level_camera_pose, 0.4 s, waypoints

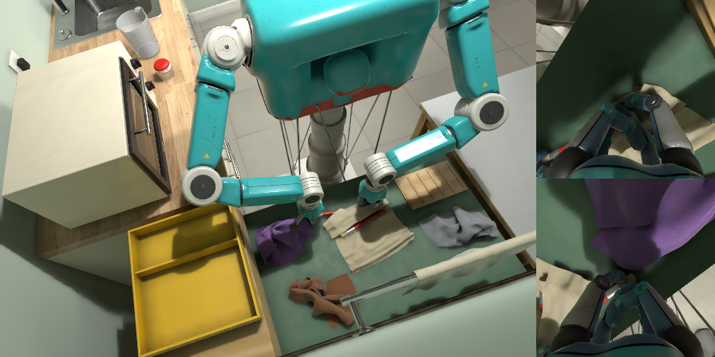R 5 1004 381, 1 100 0, -14 0 99, 10, tips 0 -10 125, -17 0 78, 0 14 126, 11 0 101. L 198 1011 427, 0 100 -1, 95 0 30, 3, tips 0 7 120, -18 0 77, 0 -9 122, 11 0 98. Base. Camera 1773, -12 88 46, 99 14 0
R501751345501600500486500599010t500500500i500500500m500500500r500500500 L550753357500600499595500530003t500500500i500500500m500500500r500500500 B500500500

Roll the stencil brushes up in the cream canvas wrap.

R500751346500600500489500599000t500505498i500500501m500493497r503500497 L551753357501600499595500530004i500500503m500499501r504500495 B501500500
